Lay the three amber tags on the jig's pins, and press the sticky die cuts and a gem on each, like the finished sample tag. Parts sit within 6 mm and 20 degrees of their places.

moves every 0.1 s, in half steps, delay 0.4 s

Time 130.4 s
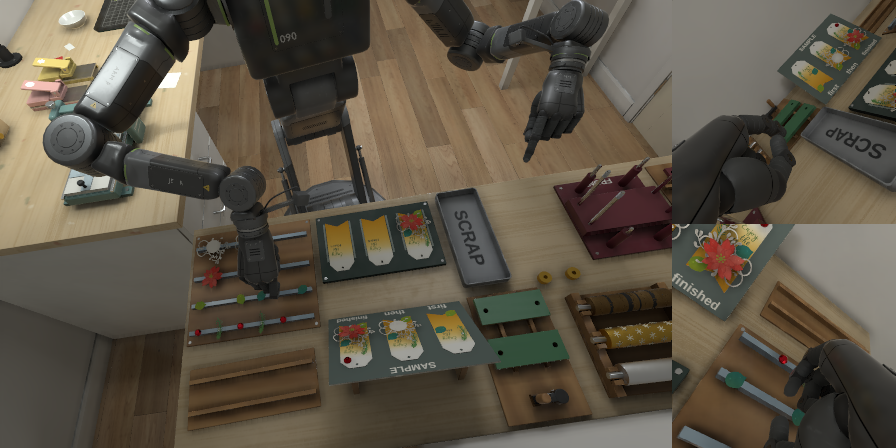C560 R451677315500600501508501400010t518529606i518565608m506543574r490540566l479539560e376613360 L591648376491596474529528592000t533422594i529390622m506460564r490462559l478462555e577652466

R409498449498496501500
R410498451497498499500e473476521
R420502457
R437502463497500499500
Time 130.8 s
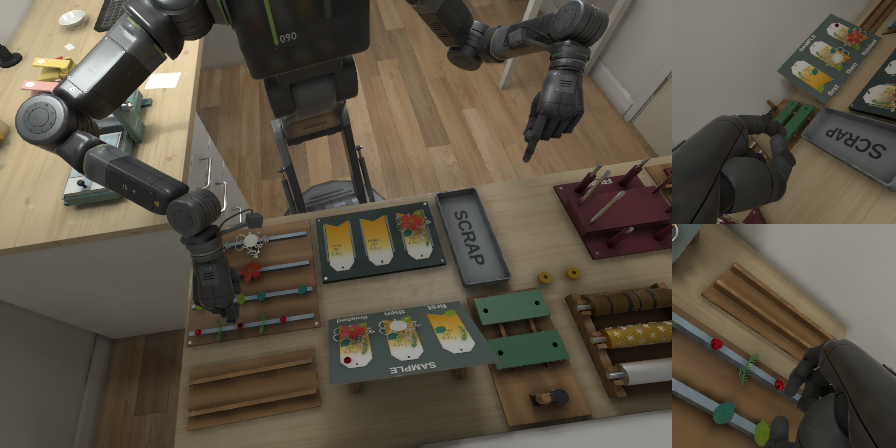C560 R431677304500600500511500401011t518529606i518565608m506543574r490540566l479539560e364608367 L591648376491596474529528592000t533422594i529390622m506460564r490462559l478462555e577652466

R457512475
R474518485
R490514494
R497504499
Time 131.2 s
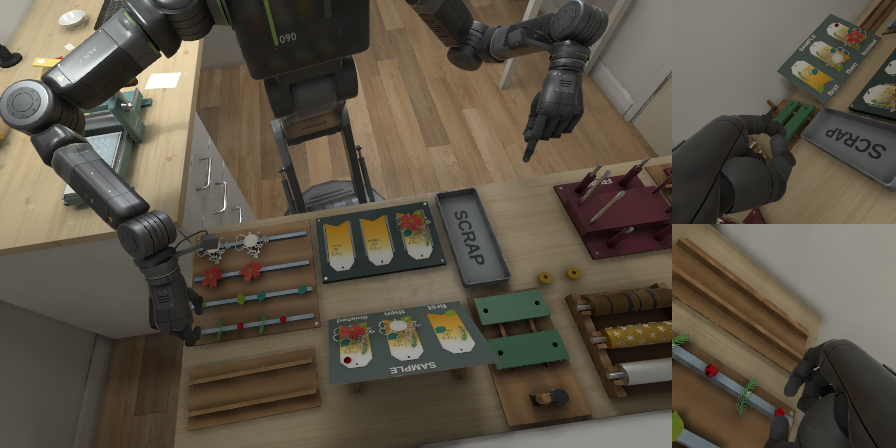C560 R413677294500600499512499401011t518529606i518565608m506543574r490540566l479539560e358604372 L591648376491596474529528592000t533422594i529390622m506460564r490462559l478462555e577652466

hold
hold
hold
hold
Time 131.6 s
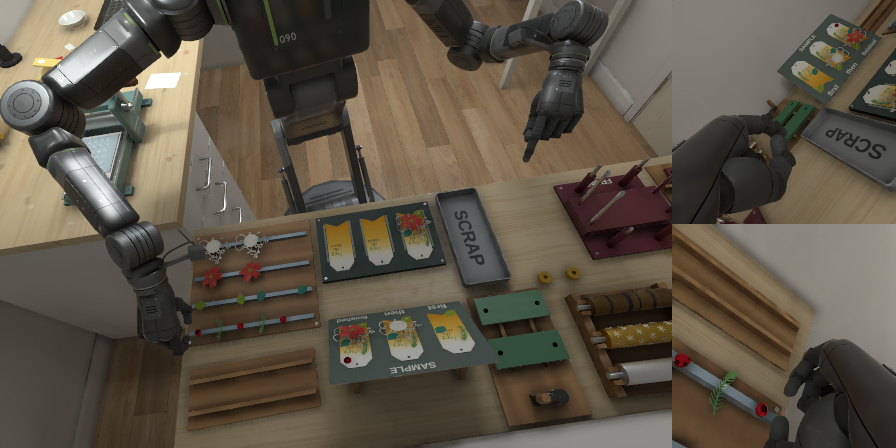C560 R408680291500600498512498401011t518529606i518565608m506543574r490540566l479539560e358604373 L591648376491596474529528592000t533422594i529390622m506460564r490462559l478462555e577652466

R503498501500498500500
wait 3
R509516500500502500500
R516532500
R514532501
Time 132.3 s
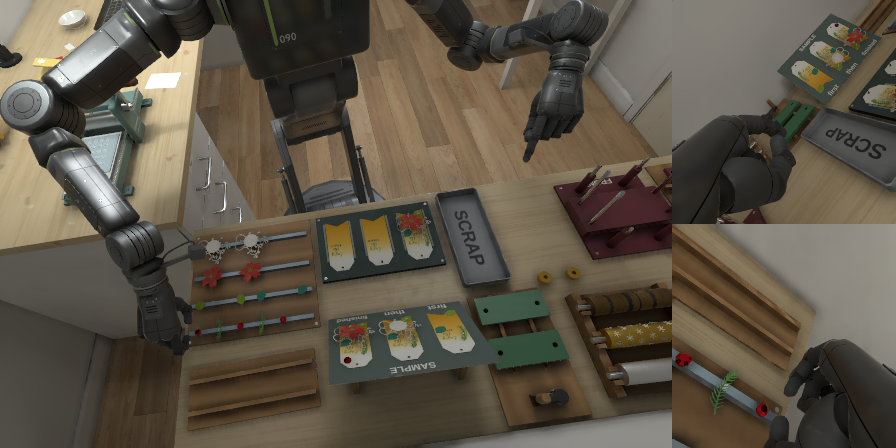C560 R409680291500600498513498401011t518529606i518565608m506543574r490540566l479539560e358604373 L591648376491596474529528592000t533422594i529390622m506460564r490462559l478462555e577652466

R504518500
R500510500
R500506500
hold
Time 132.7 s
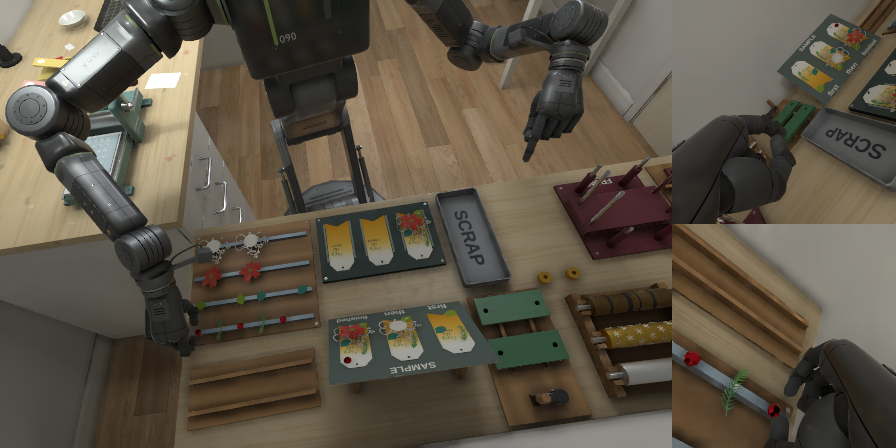C560 R411684291500600498512498401011t518529606i518565608m506543574r490540566l479539560e359606371 L591648376491596474529528592000t533422594i529390622m506460564r490462559l478462555e577652466

hold
Rt500502500i500498500
Rt500505500i501495500
hold
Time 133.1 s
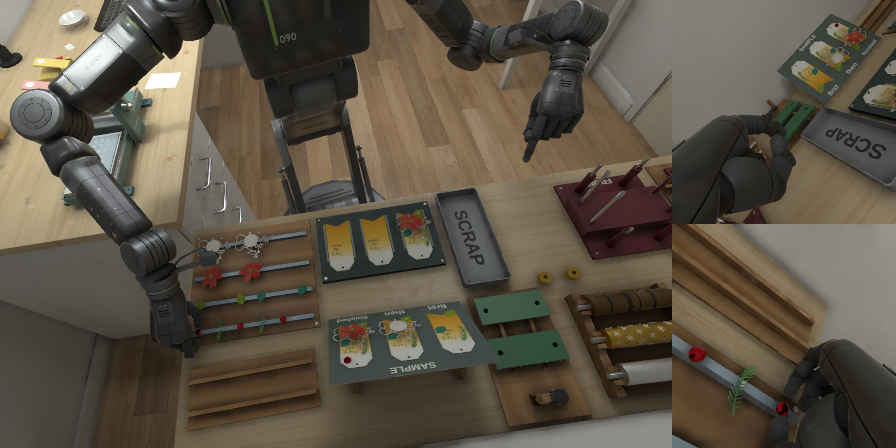C560 R411687291500600498512498401011t518529606i518565608m506543574r490540566l479539560e360608371 L591648376491596474529528592000t533422594i529390622m506460564r490462559l478462555e577652466

Ri501495500
Rt500498500i500495500
Rt500497500i500495500
Ri500498500
Rt500502499i500499499m500500499r500500499l500500499
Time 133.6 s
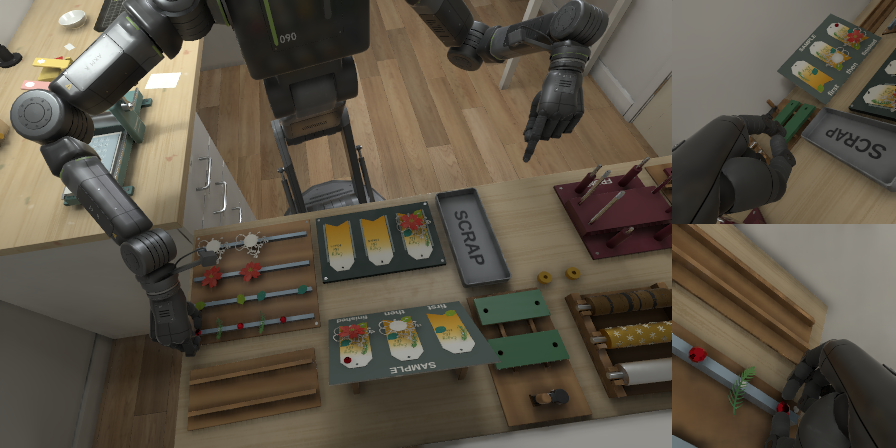C560 R411687291500600498512498401005t518532606i519561608m506543574r490540566l479539560e360608371 L591648376491596474529528592000t533422594i529390622m506460564r490462559l478462555e577652466

Rm500500497r500500497l500500498
Ri500499499l500500498
Rm500500497r500500497l500500498
Rt500501500i500498499r500501498l500501498
